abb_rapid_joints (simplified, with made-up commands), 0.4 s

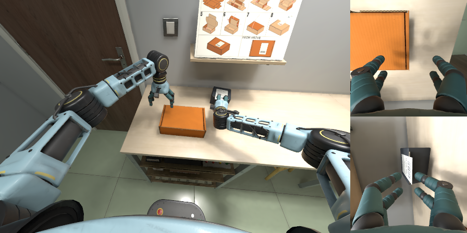R joints 72 38 -101 89 -5 -64 -74, 677 -215 97, 92 -21 -32, -31 7 -95, 25, tips 19 -21 130, 19 20 130, -19 21 130, -19 -20 130. L joints 80 17 -72 61 73 -98 -52, 588 119 142, 0 1 -100, 4 100 1, 96, tips 19 56 131, 19 -56 131, -19 -56 131, -19 56 131. Torso joints 678. Base. Camera 132 6 574, 64 6 -76, 9 -100 0
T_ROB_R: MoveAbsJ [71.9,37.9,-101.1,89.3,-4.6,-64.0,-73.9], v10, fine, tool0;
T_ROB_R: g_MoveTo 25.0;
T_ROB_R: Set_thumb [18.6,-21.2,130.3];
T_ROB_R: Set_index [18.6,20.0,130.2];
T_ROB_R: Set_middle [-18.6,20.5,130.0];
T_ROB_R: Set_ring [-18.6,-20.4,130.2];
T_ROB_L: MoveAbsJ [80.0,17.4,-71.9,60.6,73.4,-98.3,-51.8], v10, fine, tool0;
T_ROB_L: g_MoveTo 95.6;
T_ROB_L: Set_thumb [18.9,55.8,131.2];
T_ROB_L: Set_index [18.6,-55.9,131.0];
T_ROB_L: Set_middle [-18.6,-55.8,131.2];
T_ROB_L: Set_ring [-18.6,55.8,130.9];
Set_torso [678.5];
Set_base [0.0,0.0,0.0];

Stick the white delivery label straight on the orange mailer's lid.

T_ROB_R: MoveAbsJ [69.6,35.0,-101.3,78.7,-9.4,-57.6,-69.8], v150, fine, tool0;
T_ROB_R: g_MoveTo 19.1;
T_ROB_R: Set_thumb [18.6,-19.0,130.2];
T_ROB_R: Set_index [18.6,18.1,130.2];
T_ROB_R: Set_middle [-18.6,18.7,130.0];
T_ROB_R: Set_ring [-18.6,-18.5,130.1];
T_ROB_L: g_MoveTo 96.3;
T_ROB_L: Set_thumb [18.8,56.0,131.2];
T_ROB_L: Set_index [18.6,-56.1,131.7];
T_ROB_L: Set_middle [-18.6,-56.2,130.9];
T_ROB_L: Set_ring [-18.6,56.1,130.9];
Set_base [0.2,0.1,0.0];
